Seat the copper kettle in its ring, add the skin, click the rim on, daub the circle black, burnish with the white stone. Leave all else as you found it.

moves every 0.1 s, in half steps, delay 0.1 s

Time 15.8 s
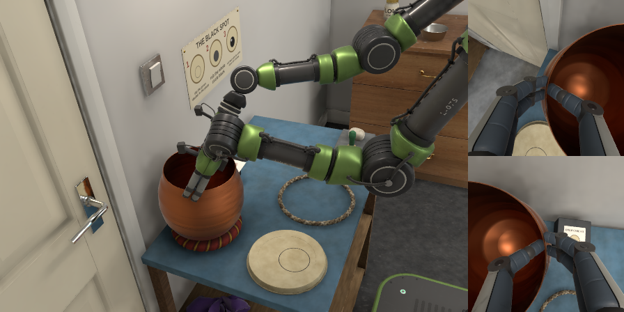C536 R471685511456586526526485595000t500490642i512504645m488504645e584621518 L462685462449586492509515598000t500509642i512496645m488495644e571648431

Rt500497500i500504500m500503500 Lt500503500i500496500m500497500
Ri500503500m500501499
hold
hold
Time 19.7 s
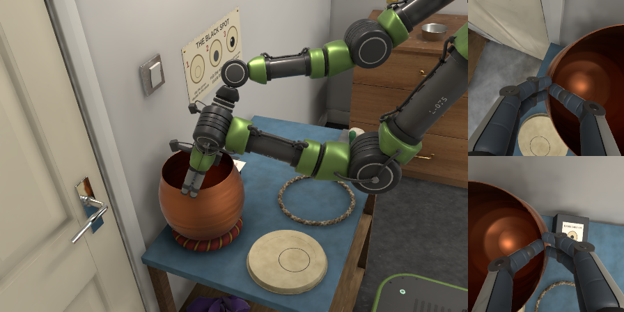C536 R470682511465590524524484596000t500489643i512502644m488503643e581617518 L461683461459590490511516598000t500512643i512500644m488499644e566646432

Rt500497500i500503500m500502500 Lt500502500i500497500m500497500
Rm500502500 Lt500502500i500497500m500497500
hold
Rt500501500
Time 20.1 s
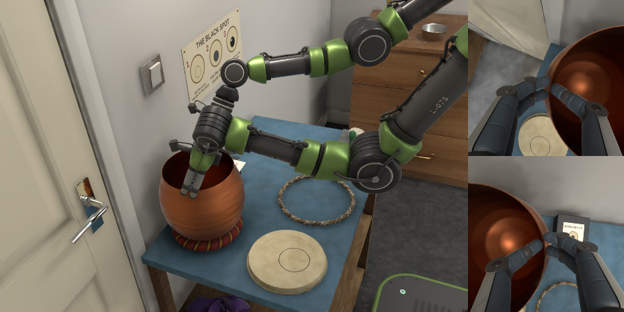C536 R470682511464590524525484596002t500486643i512505644m488506643e580615518 L461683461459590490511516598003t500516643i512496645m488495644e566645432

Rt500503499 Lt500501501i500494501m500493501
L504498501t500501501i500490501m500491501
Rt500501500i500502500m500502500 Li500490502m500491502
Rt500500501i500505501m500504501 Lt500500501i500493501
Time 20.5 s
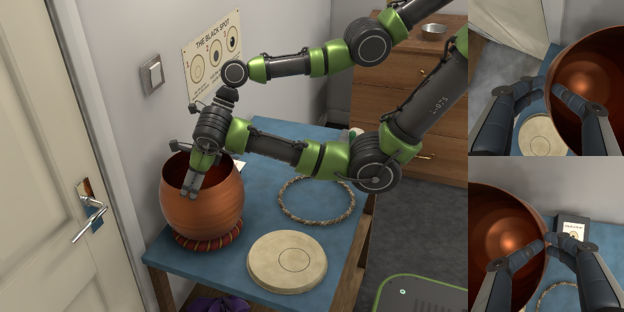C536 R470683511464590524524484596001t500488642i512506644m488507643e580616518 L461683461459590490511516598011t500517644i512489645m488488645e566645432

Lt500500501i500496501m500497501
Ri500503500m500502500 Lm500498501
hold
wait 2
R504482501501500506500 L504482501503500507500
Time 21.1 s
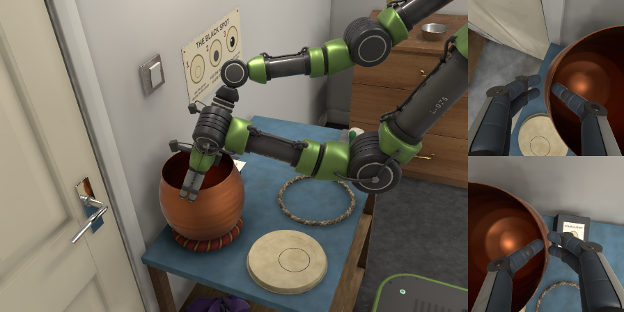C536 R470683511464590524524484596005t500488643i512510645m488510644e580616518 L461683461459591490511516598016t500517645i512484647m488484647e566645432

R504466499504500513500 L504466501503500515500
R507446497504500521500 L506446501504500523500
R509434498505500527500 L506434501505500527500
R509434498505500527500t500499500i500502501m500501501 L507434503505500527500
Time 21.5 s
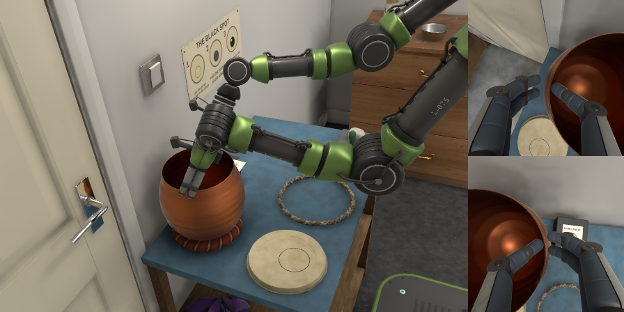C536 R470679511460588525525484596006t500488644i512510645m488510644e584620518 L461679461454588491510515598016t500517645i512484647m488484647e568647431

R507444497504500523500t500497501i500504501m500504502 L506444503504500523500
R504462499503500515500t500496501i500505501m500505502 L504464503501500516500
Rt500496501i500504501
R502492502501500504500t500497501m500503501
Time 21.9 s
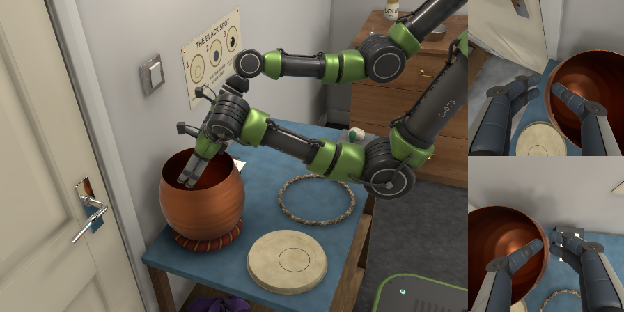C536 R470670510449582527527486595011t500485644i512514646m488513645e590628518 L462670462443582493508514599016t500517645i512484647m488484647e573649431

Rm500502501
hold
R504496501
hold
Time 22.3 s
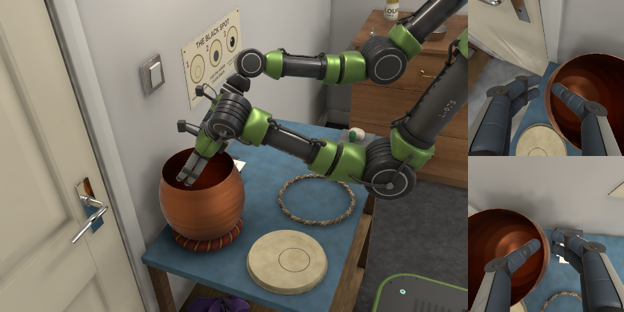C536 R470669510448581527527486595016t500483645i512516646m488516646e591628518 L461669462441581493508514599016t500517645i512484647m488484647e573649431

hold
B500503500
B500512500
B501525501
B501538502
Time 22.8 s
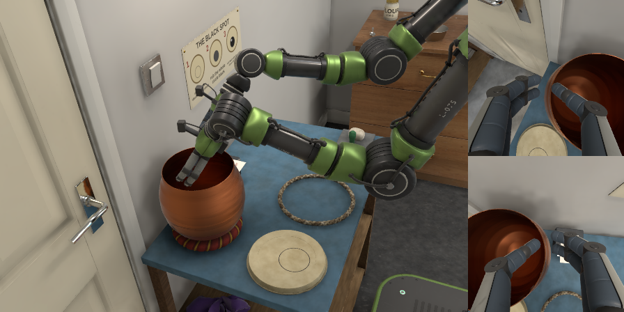C536 R470669509447581527527486595016t500483645i512516646m488516646e590628516 L461669461441580493508515599016t500517645i512484647m488484647e573649429

B501548503
B501554503
B502556502
B502553502
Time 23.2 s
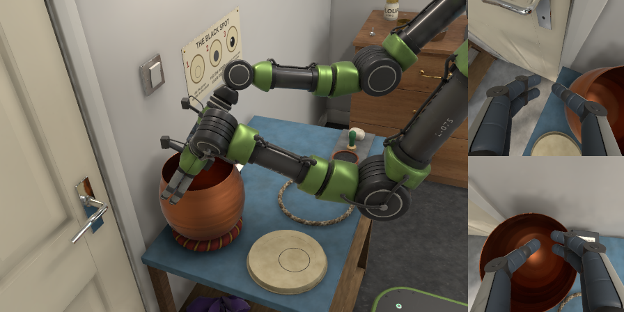C536 R461669491447581527526486595016t500483645i512516646m488516646e581628499 L452669442441581492507515599016t500517645i512484647m488484647e564649412

L505496505500500500500 B502547502
B501537502
B501525501
B500512501
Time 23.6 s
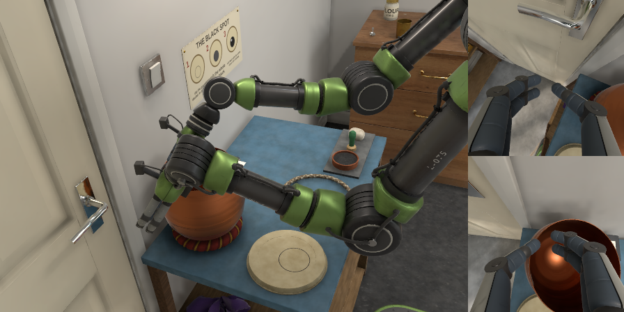C536 R451669472447581527526485595016t500483645i512516646m488516646e572629481 L443669423441581492507514599016t500517645i512484647m488484647e555649394

hold
hold
hold
hold
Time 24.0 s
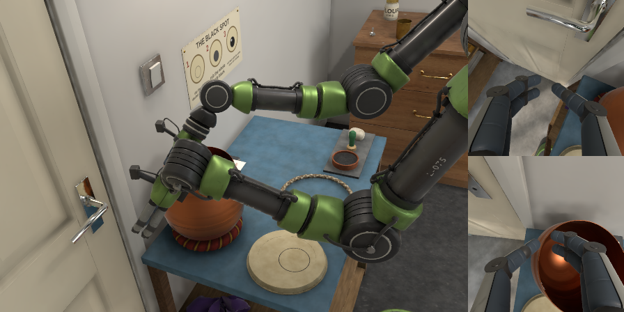C536 R450669470447581526526486596016t500483645i512516646m488516646e571629478 L442669421441581492506514599016t500517645i512484647m488484647e554649391

hold
hold
hold
hold
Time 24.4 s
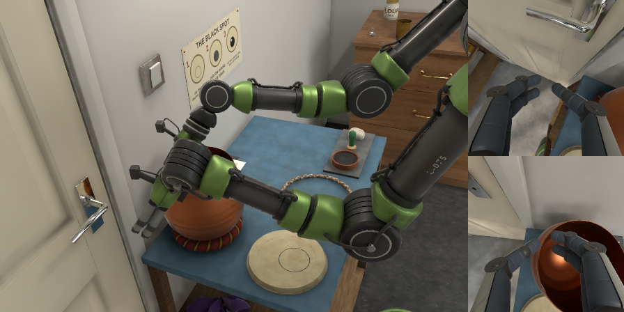C536 R450669469447581527526485596016t500483645i512516646m488516646e570628478 L442669420441581492506514599016t500517645i512484647m488484647e554649391

hold
hold
hold
hold
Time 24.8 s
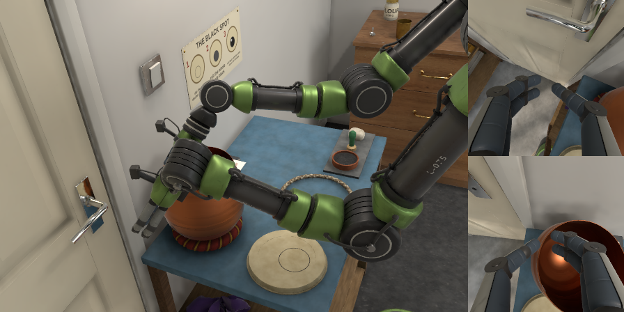C536 R450669469447581526526486596016t500483645i512516646m488516646e570629478 L442669421441581492506514599016t500517645i512484647m488484647e554649391

R521498496496500499500t500497500i500504500m500503500 L514508501503502496500t500503500i500497500m500497500
R544498494494498497500t500489500i500512500m500512500 L528522501505504495500t500511500i500489500m500489500
R581498491489496494500t500486500i500514500m500514500 L555538502510506490500t500514500i500486500m500486500
R612494488485496493500 L577550504515508486500
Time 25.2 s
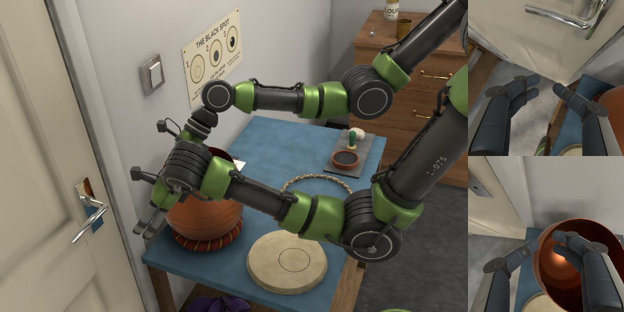C536 R452669469448581525526487596024t500479645i512520646m488520647e572630478 L443670420442582494507513599023t500521645i512481647m488480647e555649391

R635496487483494491500t500495500 L595558503517510483500
R645500486481494490500 L605564505520510481500
R649512489480492488500 L611570504522510482500
R646524493476490487500 L615574505522510480500
